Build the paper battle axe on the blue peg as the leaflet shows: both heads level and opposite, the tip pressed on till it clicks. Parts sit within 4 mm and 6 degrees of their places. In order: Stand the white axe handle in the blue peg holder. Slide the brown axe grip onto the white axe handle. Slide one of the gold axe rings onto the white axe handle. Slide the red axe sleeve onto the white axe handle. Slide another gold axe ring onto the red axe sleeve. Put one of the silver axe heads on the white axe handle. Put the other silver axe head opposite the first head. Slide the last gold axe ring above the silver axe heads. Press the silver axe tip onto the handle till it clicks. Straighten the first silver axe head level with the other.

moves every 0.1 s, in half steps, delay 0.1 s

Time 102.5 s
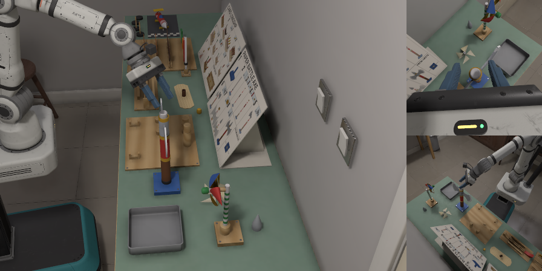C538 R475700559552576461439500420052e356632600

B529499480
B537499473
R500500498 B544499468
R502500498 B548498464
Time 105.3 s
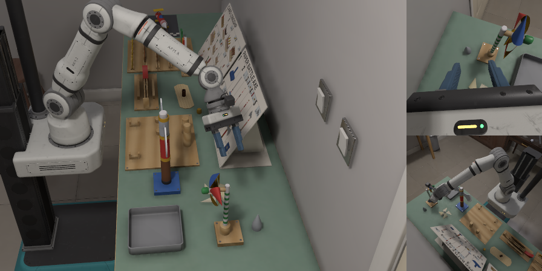C538 R528730532529579446413497450052e431645592

R546584466494518496500
R545584464494518496500
R541586464494516496500
R537588465496514495500
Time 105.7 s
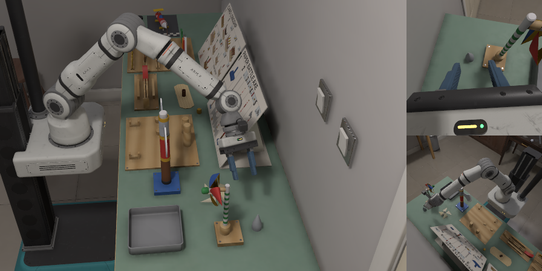C538 R537746526523577440408498462052e448659587

R531590467496512495500
R528588470497512497500
R520572479497508497500
R511552488497506497500
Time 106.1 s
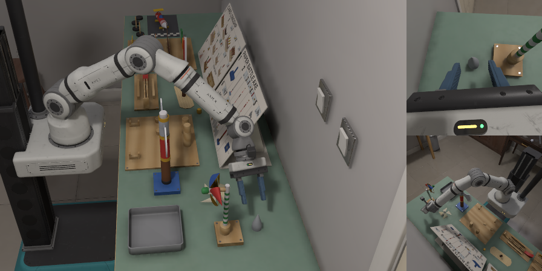C538 R544766518518574436404499472052e460674582

R504526494
hold
R500498500500500500500
hold
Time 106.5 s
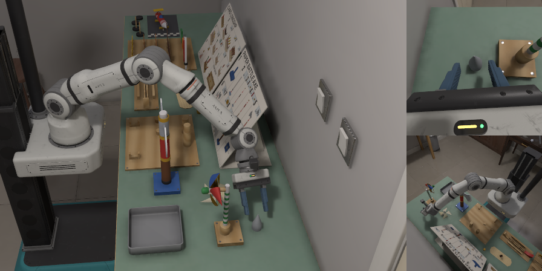C538 R547775516517573434403500476052e464680581

R499502498
R501516489
R502530480
R505538477
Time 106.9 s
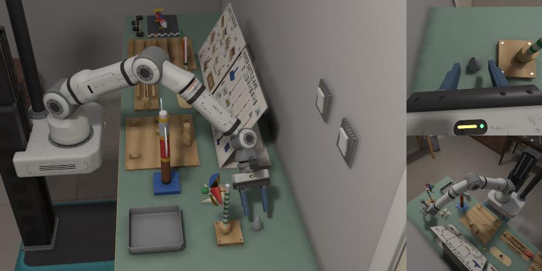C538 R547775515517573434403500476052e464681580

R504534480
R503528482
R503520484497500499477
R503512491
